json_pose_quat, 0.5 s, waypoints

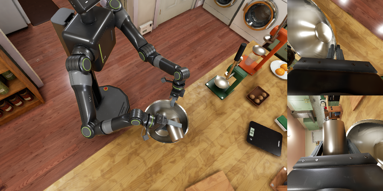R 657 -365 1135, 97 12 -23, -23 -5 -97, 74. L 620 -189 1053, 4 -38 -93, 14 92 -37, 8. Camera 540 -701 1984, -9 48 -87, 95 29 6
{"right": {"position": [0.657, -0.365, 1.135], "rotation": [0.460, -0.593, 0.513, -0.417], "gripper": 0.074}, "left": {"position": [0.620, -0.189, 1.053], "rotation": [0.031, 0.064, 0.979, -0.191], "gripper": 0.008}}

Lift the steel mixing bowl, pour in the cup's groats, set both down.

{"right": {"position": [0.654, -0.355, 1.134], "rotation": [0.413, -0.646, 0.419, -0.486], "gripper": 0.065}, "left": {"position": [0.620, -0.189, 1.054], "rotation": [0.032, 0.064, 0.978, -0.197], "gripper": 0.000}}
